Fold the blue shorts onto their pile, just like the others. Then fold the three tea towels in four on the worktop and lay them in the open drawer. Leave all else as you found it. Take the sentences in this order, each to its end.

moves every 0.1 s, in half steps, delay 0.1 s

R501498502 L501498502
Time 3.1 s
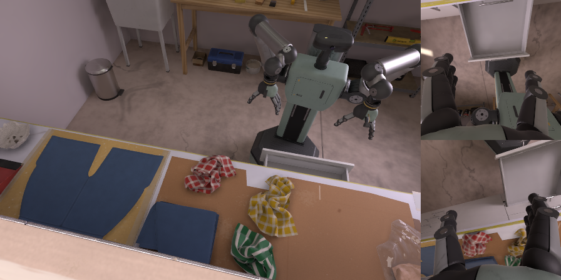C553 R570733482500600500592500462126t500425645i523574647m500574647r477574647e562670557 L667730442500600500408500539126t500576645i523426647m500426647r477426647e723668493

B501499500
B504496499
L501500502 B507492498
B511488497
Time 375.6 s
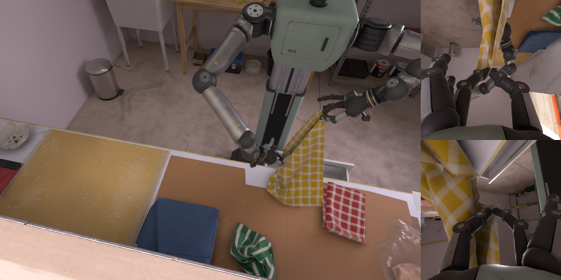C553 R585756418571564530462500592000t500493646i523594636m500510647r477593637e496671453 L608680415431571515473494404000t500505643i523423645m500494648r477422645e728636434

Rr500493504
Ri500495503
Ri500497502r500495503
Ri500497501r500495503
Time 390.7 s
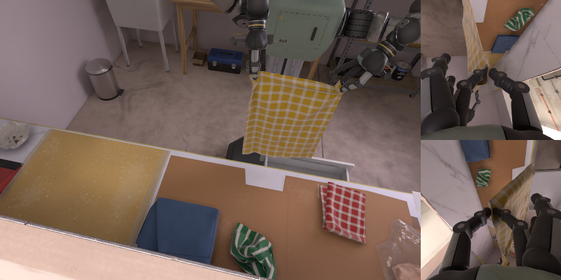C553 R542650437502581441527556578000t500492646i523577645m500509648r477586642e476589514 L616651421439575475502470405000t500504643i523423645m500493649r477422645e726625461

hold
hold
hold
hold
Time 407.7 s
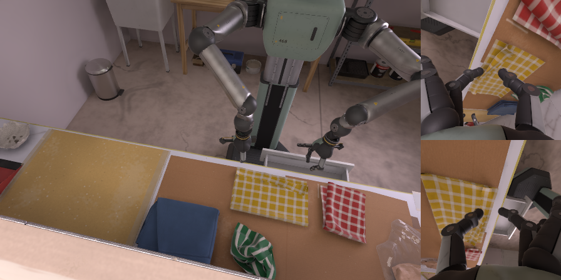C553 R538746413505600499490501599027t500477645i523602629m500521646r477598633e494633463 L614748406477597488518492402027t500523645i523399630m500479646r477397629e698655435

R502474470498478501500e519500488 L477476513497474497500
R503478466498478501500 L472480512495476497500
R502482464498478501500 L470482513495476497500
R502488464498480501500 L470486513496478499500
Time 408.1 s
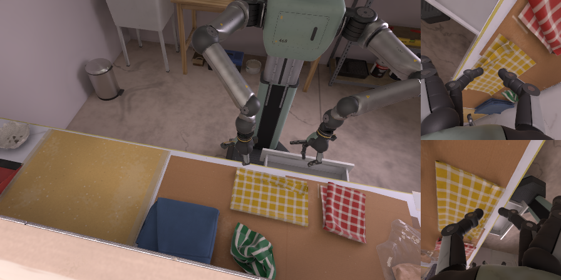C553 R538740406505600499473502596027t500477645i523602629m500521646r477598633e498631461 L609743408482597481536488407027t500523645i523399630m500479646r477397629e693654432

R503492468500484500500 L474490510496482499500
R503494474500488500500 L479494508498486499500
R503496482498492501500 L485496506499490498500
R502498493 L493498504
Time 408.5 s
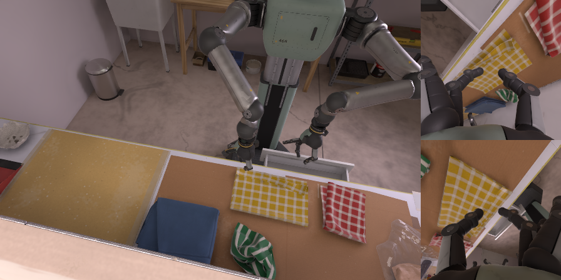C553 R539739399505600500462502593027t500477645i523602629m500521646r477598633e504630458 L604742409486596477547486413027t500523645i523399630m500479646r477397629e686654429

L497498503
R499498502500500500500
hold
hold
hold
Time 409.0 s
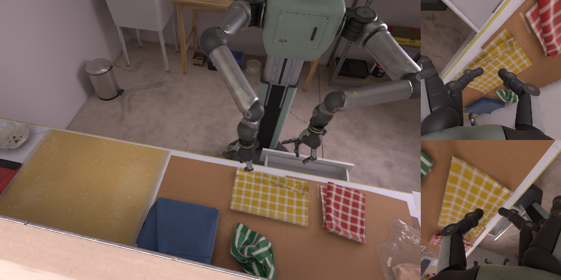C553 R539739398505600499462503592027t500477645i523602629m500521646r477598633e505631458 L603742409486596477548486414027t500523645i523399630m500479646r477397629e684654429

B506500500
B517501500
B529502501
B536503501
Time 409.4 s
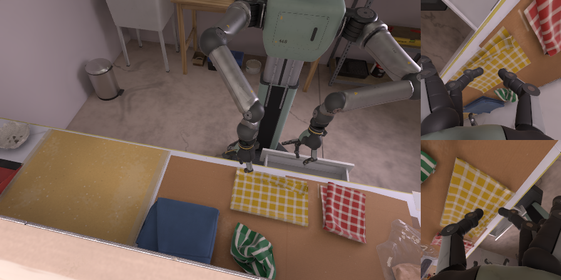C553 R538738395505600498462503592027t500477645i523602629m500521646r477598633e504631455 L602741406486596476548485414027t500523645i523399630m500479646r477397629e683654426

B537502501
B533502501
B524502501
R501490516 B511501501
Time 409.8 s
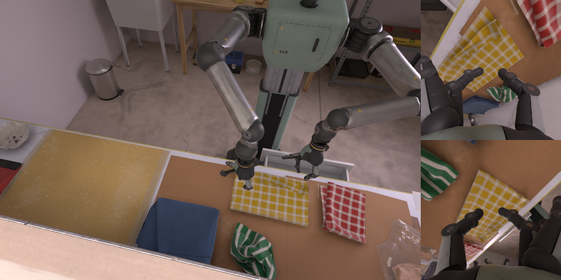C553 R536740376505600500461502592027t500477645i523602629m500521646r477598633e502631439 L600743388487596477549487414027t500523645i523399630m500479646r477397629e681654411

hold
hold
hold
hold
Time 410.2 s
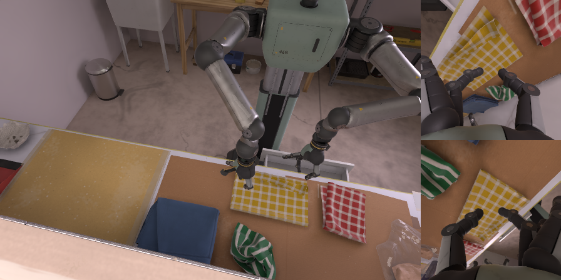C553 R537738378505600499461503592027t500477645i523602629m500521646r477598633e501630437 L601741390486596476549486414027t500523645i523399630m500479646r477397629e682654408

hold
hold
hold
hold
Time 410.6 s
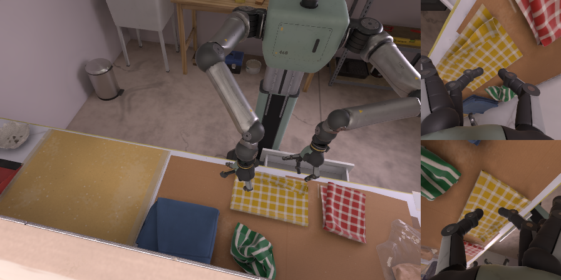C553 R536739376505600499461503592027t500477645i523602629m500521646r477598633e502631436 L600742388486596477549486414027t500523645i523399630m500479646r477397629e681654408

hold
L500498500500498500500
L501500496502494499500
L502502493504490499500
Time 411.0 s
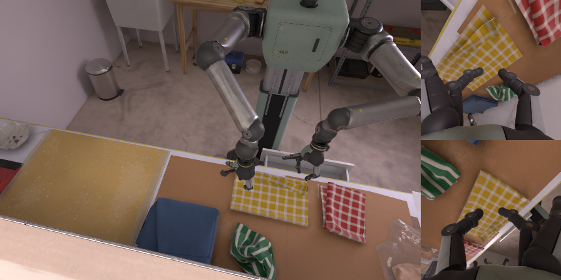C553 R537739377505600499461503592027t500477645i523602629m500521646r477598633e502630436 L601742388487596477550486414027t500523645i523399630m500479646r477397629e681654408

L504502491506486498500e486488494
L505504490508482498500e485480492
L505504488508478500500e479488494
L503510489508478500500
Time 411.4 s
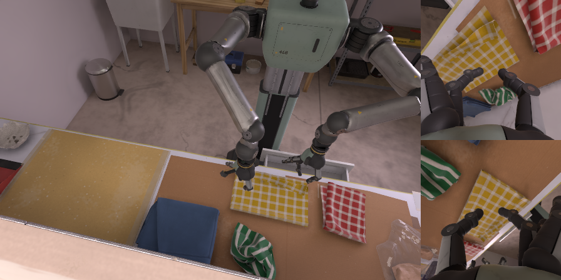C553 R537739376505600499461503592027t500477645i523602629m500521646r477598633e502631436 L602743386490598480559490420027t500523645i523399630m500479646r477397629e679651407

L504514486508478498500
L505518488510478497500
L503518489510478497500e477500494
L504520491508478498500e475490493
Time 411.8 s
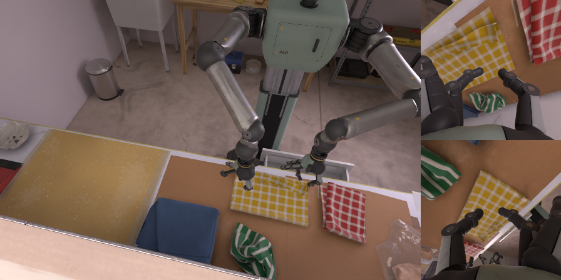C553 R537739376505600499461503592027t500477645i523602629m500521646r477598633e502631436 L602747382494599486572494431027t500523645i523399630m500479646r477397629e675653406

L502522491508478498500
L502524493508478500500
L502528493508478500500
L502530493508478498500
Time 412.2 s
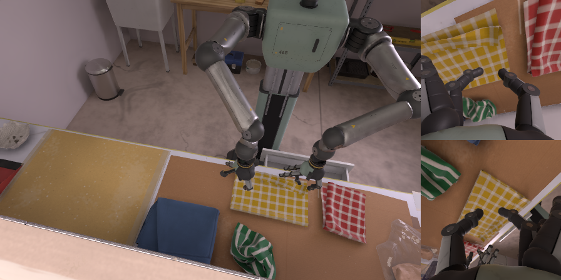C553 R536739376505600499461503592027t500477645i523602629m500521646r477598633e502631436 L603752380497600492583498444027t500523645i523399630m500479646r477397629e671653405

L503532495508480498500
L500532494508480498500
L499534496508478498500
L499540498504478499500
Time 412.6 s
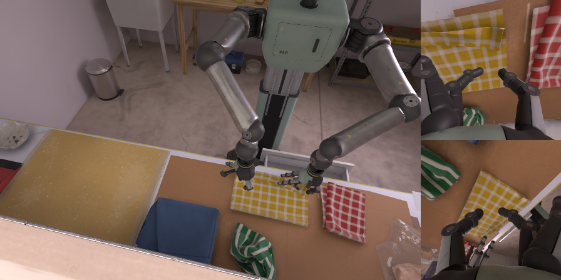C553 R536739376505600499461503592027t500477645i523602629m500521646r477598633e502631436 L603761378500600499592499460027t500523645i523399630m500479646r477397629e665659405

L499548498502476499500
L501548498500480500500
L500546500498484501500
L501536502498488501500
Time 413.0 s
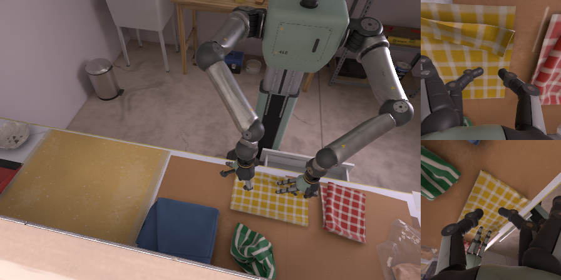C553 R537739376505600499461503592027t500477645i523602629m500521646r477598633e502631436 L603770377501600500596499473027t500523645i523399630m500479646r477397629e663664406

L501524502501492502500
L501512502500496500500
hold
hold
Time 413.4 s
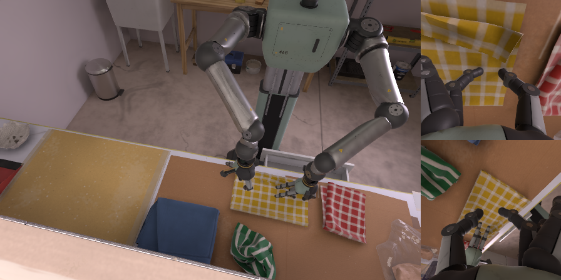C553 R537739376505600499461503592027t500477645i523602629m500521646r477598633e502631436 L603775377500600500598500478027t500523645i523399630m500479646r477397629e661668407

hold
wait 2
L502498499
hold
hold
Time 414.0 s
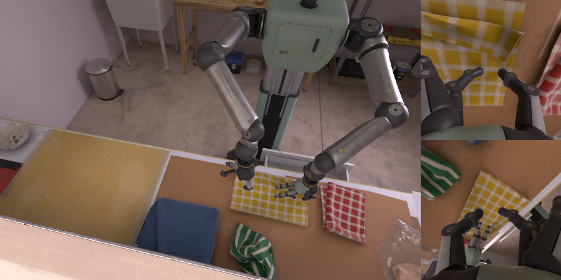C553 R536739376505600499461503592027t500477645i523602629m500521646r477598633e502631436 L603775377501600500598499478027t500523645i523399630m500479646r477397629e661668407

hold
L499498511
L499500517
L501502525
L503500530
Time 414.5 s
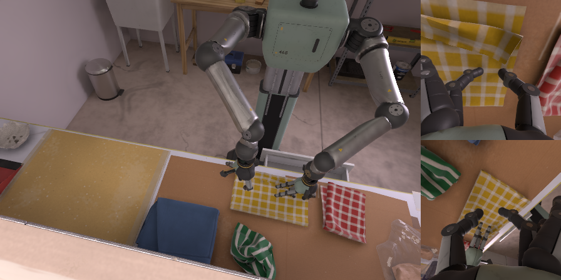C553 R536739376505600499461503592027t500477645i523602629m500521646r477598633e502631436 L603775379501600500598499478027t500523645i523399630m500479646r477397629e662669407

L505500532
L507498531
L507498531
L507498529
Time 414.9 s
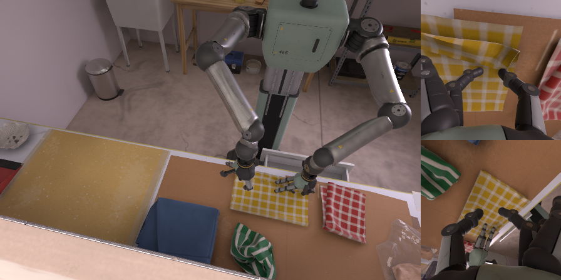C553 R537739376505600499461503592027t500477645i523602629m500521646r477598633e502631436 L604775386500600500598500478027t500523645i523399630m500479646r477397629e666670408

L505500526
L504498522
hold
hold
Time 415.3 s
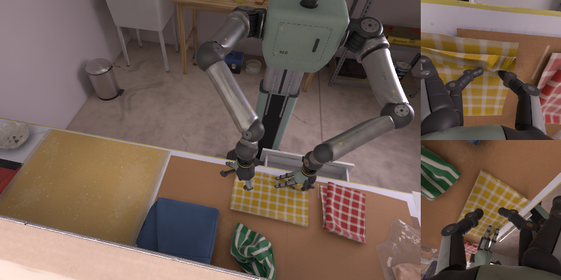C553 R537739376505600499461503592027t500477645i523602629m500521646r477598633e502631436 L605775390501600500598499478027t500523645i523399630m500479646r477397629e668670408

hold
hold
L502498506
L503496510
L505494509
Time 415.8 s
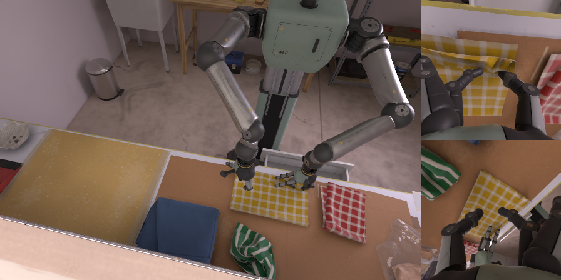C553 R536739376505600499461503592027t500477645i523602629m500521646r477598633e502631436 L605775390501600500598499478027t500523645i523399630m500479646r477397629e668670408

L505494509
hold
hold
hold
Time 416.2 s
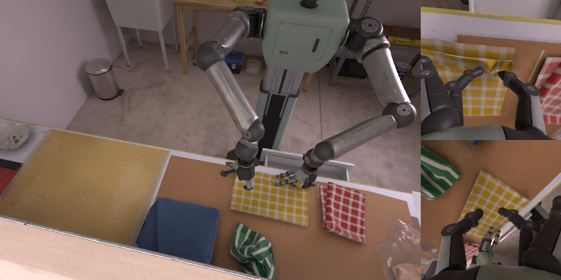C553 R537739376505600499461503592027t500477645i523602629m500521646r477598633e502631436 L606775392501600500598499478027t500523645i523399630m500479646r477397629e669670409

hold
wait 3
Lt500498500
Lt500495500m500504500
hold
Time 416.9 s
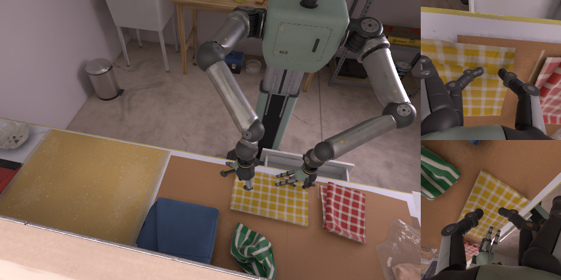C553 R537739376505600499461503592027t500477645i523602629m500521646r477598633e502631436 L606775392501600500598499478026t500522645i523399630m500479646r477397629e669670409

Lt500495500
Lt500495500m500504500
Lt500495500m500504500
Lt500495500m500504500
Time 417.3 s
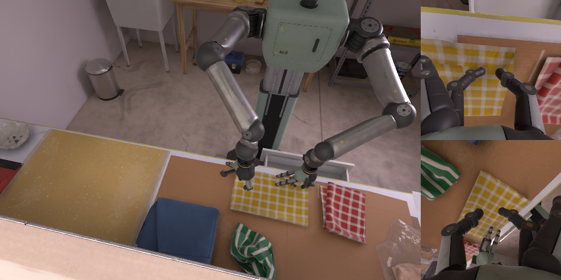C553 R537739376505600499461503592027t500477645i523602629m500521646r477598633e502631436 L606775392501600500598499478017t500517645i523399630m500483646r477397629e669670409

Lt500495500m500504500
Lt500495500m500504500
Lt500495500m500504500
Lt500495500m500504500
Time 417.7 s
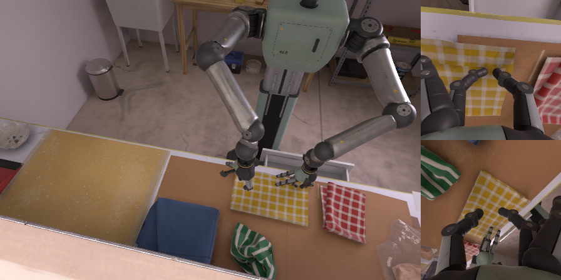C553 R537739376505600499461503592027t500477645i523602629m500521646r477598633e502631436 L606775392501600500598499478007t500512645i523399630m500487646r477397629e669670409

Lt500495500m500504500
Lm500504500
Lt500498500m500504500
Lt500499500m500503500
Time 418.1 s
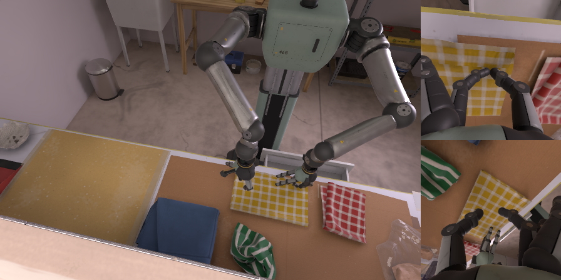C553 R537739376505600499461503592027t500477645i523602629m500521646r477598633e502631436 L606775392501600500598499478000t500507645i523399630m500491647r477397629e669670409

Lt500496498i500501500m500505498r500502502
Lt500495498i500502502m500506497r500504503
Li500503502r500505504
Li500502501m500505498r500504504
Li500502501r500506505
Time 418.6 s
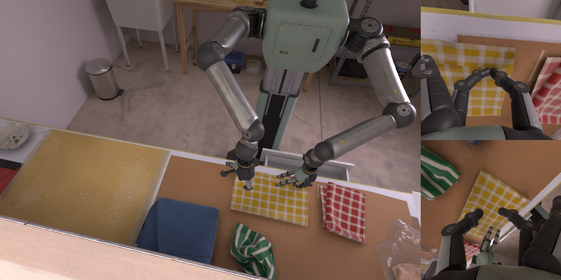C553 R537739376505600499461503592027t500477645i523602629m500521646r477598633e502631436 L606775392501600500598499478000t500506645i523402634m500492647r477402633e669670409

Li500505504r500506504
Li500505504r500503502
Lt500497499m500505498r500502501
Lr500502501
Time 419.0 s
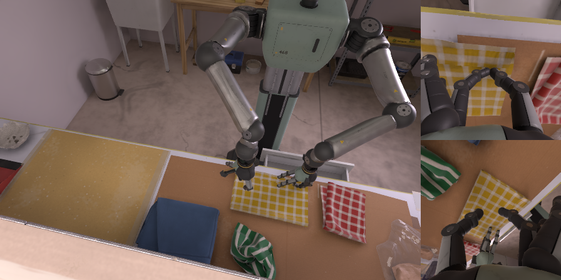C553 R537739376505600499461503592027t500477645i523602629m500521646r477598633e502631436 L606775392501600500598499478000t500506645i523407637m500492647r477407637e669670409

Lt500497498
hold
Lm500504498
hold
L501494504t500497499
L501488504
L502480506500502500500
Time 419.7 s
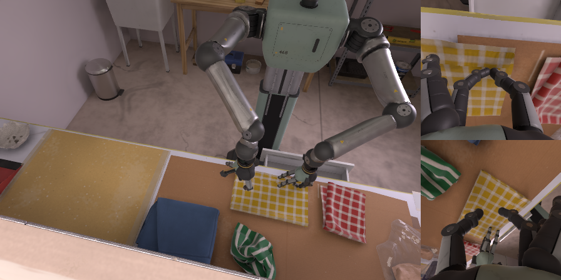C553 R536739376505600499461503592027t500477645i523602629m500521646r477598633e502631436 L606774392501600500598499478000t500506645i523408638m500492646r477409638e670670409

L502476508500504500500
L505478509500504500500
L505480511500504500500t500498498
L504482513500504500500
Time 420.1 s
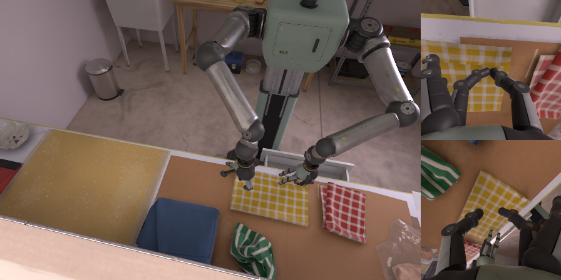C553 R536739376505600499461503592027t500477645i523602629m500521646r477598633e502631436 L606770393500600500597500476000t500506645i523408638m500492646r477409638e671668408

L505484515500506500500
L507486517500506500500
L508488519500504500500
L507490517500504500500
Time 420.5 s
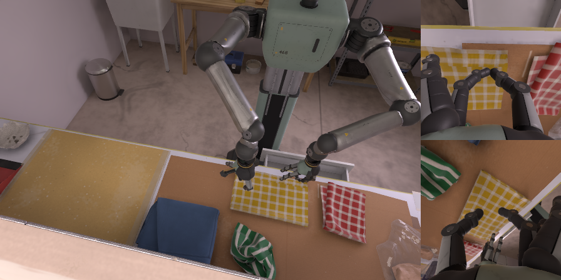C553 R536739376505600499461503592027t500477645i523602629m500521646r477598633e502631436 L608767396500600500596500472000t500507644i523408638m500492646r477409638e674666408

L506494513
L503496510500502500500
hold
hold
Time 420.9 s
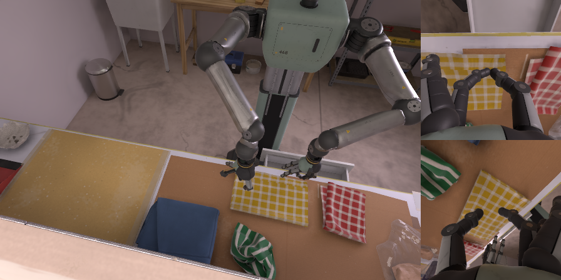C553 R537739376505600499461503592027t500477645i523602629m500521646r477598633e502631436 L609766399500600500595500470000t500507644i523408638m500492646r477409638e676666409

hold
R498498507500496500500 L502496501t500500499i500500499m500501499r500499500
R497500511500492500500 L503494503498500501500t500508500i500495496m500494500r500494496
R494502514500488500500 L506492505496500501500t500516501i500490493m500486501r500491493
R492504517499486502500 L507490504494500502500t500518501i500491493m500484501r500490492
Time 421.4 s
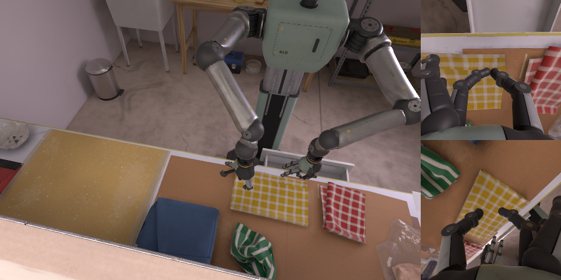C553 R536739378505600500457503590027t500477645i523602629m500521646r477598633e501630437 L609765399500600499595500470003t500510644i523406636m500490646r477406636e677665409

R492508521499482502500e492510502 L509488504494500502500i500493495
R493512525500476500500e481516508 L510486505494500502500t500507500m500494500
R491516528500474500500e483512507 L512484505494500502500m500498500
R489518528501476502500e492512502 L512482505494500502500
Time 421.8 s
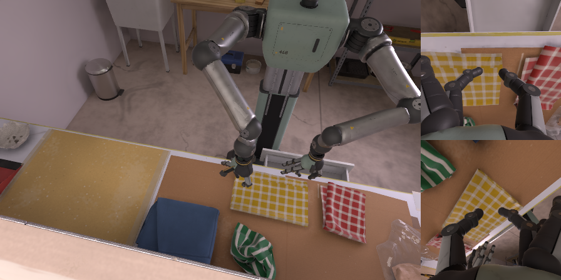C553 R534742382504600500444503583027t500477645i523602629m500521646r477598633e497632439 L611763399499600495595500470031t500525645i523398629m500476647r477398629e681664410

R491520528499476502500e492514502 L512484505492500502500
R493524527499474502500e488524503 L512486505492500502500t500499500m500501500
R493526527501474502500e490524503 L512484505494500502500
R493530527501476502500 L512484505494500502500
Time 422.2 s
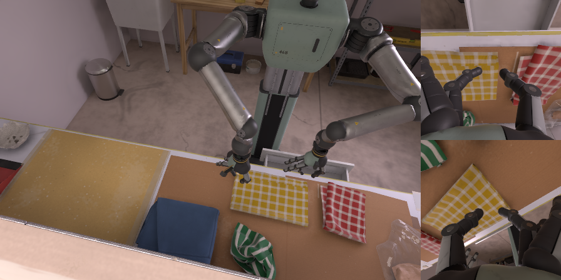C553 R532746387502600500431502572027t500477645i523602629m500521646r477598633e495634439 L614760399497599490595500470032t500525645i523397629m500476647r477398629e684662411

R495530526499476502500 L512484505492500502500
R495530526498474501500 L512484505492500502500
R497532526500476500500e494524502 L512486507494500502500
R497534526501476502500e492532500 L512484505494500502500
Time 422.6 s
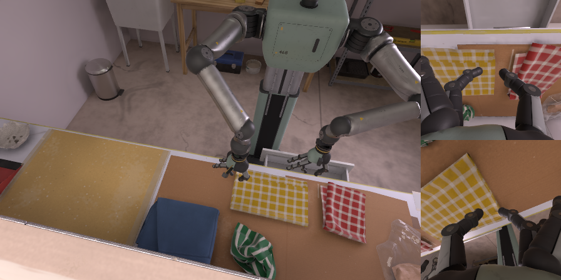C553 R531753392501600500418501557027t500477645i523602629m500521646r477598633e493637440 L616756400496599485595500470030t500525645i523397629m500477647r477398629e689661412

R497536524499476502500 L510484505494500502500
R497540524498474501500 L512484505492500502500
R499544523500474500500e495538506 L512484505492500502500
R500548523500476500500e495548506 L512486505494500502500
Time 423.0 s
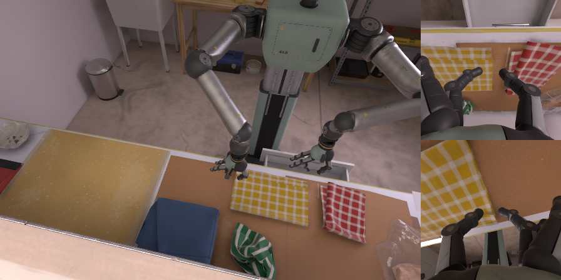C553 R530762397500600500409500541027t500477645i523602629m500521646r477598633e492643441 L619753400494598480595500470030t500525645i523397629m500477647r477398629e693659414

R500546521500480500500e497548505 L509486504494500502500
R501538516500484500500e498540507 L507488504
R500530515500488500500 L506492505496500501500
R500520508500492500500 L503494503
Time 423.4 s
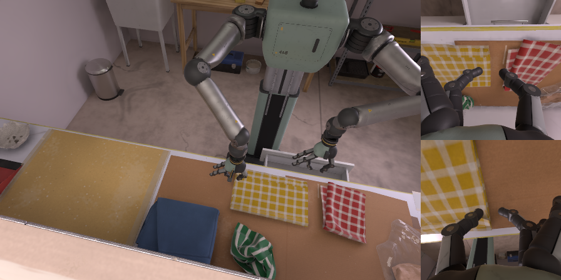C553 R531773401500600500403500525027t500477645i523602629m500521646r477598633e490653443 L621750401493597476595500470030t500525645i523397629m500477647r477398629e697658416

R500510506500494500500
hold
L501498502
hold
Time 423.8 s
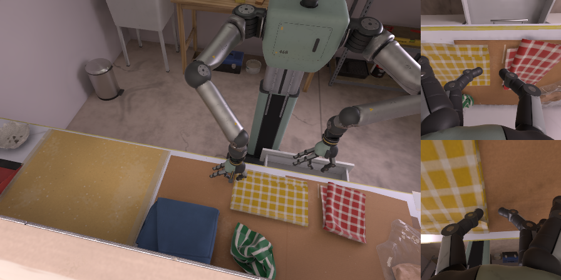C553 R531775402500600500402500521027t500477645i523602629m500521646r477598633e491654442 L622750401492597475595500470030t500525645i523397629m500477647r477398629e697658416

hold
hold
R500498500
R502498499
R502498499
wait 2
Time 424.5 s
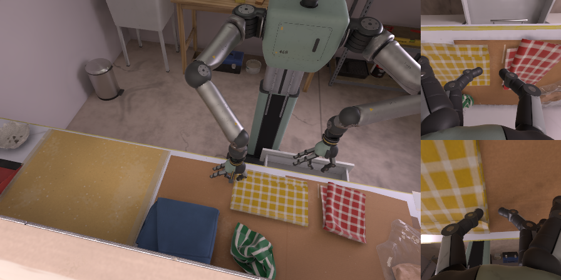C553 R531775401500600500402500521027t500477645i523602629m500521646r477598633e491654442 L622750401492597475595500470030t500525645i523397629m500477647r477398629e697658416

hold
R498500509
R496500514
R495502518
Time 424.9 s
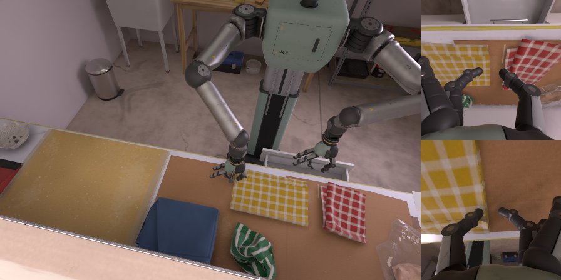C553 R531775402500600500402500521027t500477645i523602629m500521646r477598633e491654442 L622750401492597475595500470030t500525645i523397629m500477647r477398629e697658416

R498502521
R501500525
R503498526
R505498526
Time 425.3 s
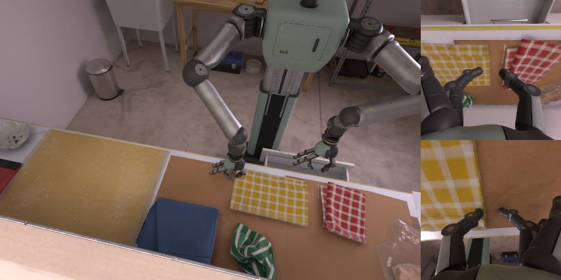C553 R530775407500600500402500521027t500477645i523602629m500521646r477598633e488654444 L622750401492597475595500470030t500525645i523397629m500477647r477398629e697658416

R507498525
R507498525
R507498525
R506498521
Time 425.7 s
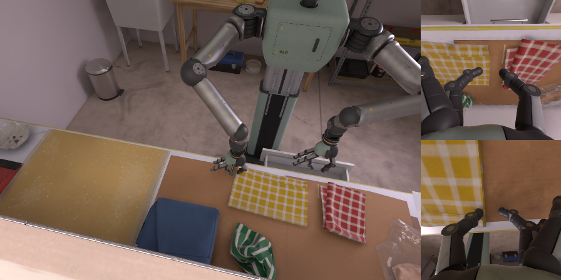C553 R532775412500600500402500521027t500477645i523602629m500521646r477598633e487654445 L622750401492597475595500470030t500525645i523397629m500477647r477398629e697658416

R505498515
R502498508
hold
hold
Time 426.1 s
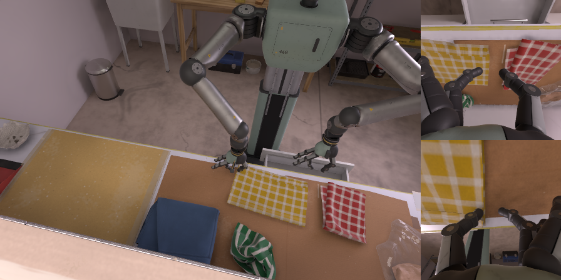C553 R533775414500600500402500521027t500477645i523602629m500521646r477598633e486654446 L622750401492597475595500470030t500525645i523397629m500477647r477398629e697658416

R501490498
R500480494
R503476495
R504478499
R507484504
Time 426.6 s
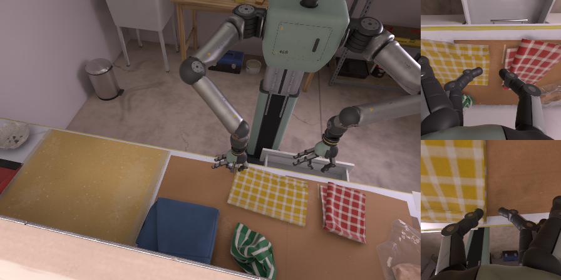C553 R533772413500600500402500521027t500477645i523602629m500521646r477598633e486653446 L622750401492597475595500470030t500525645i523397629m500477647r477398629e697658416

R512490511
R515494523
R517494530
R518496532
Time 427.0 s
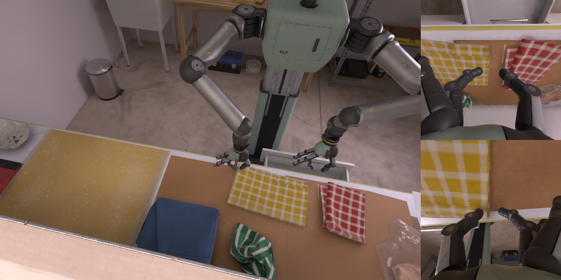C553 R535770415500600500402500521027t500477645i523602629m500521646r477598633e486651446 L622750401492597475595500470030t500525645i523397629m500477647r477398629e697658416

R514498527
R509498516
hold
R501500502
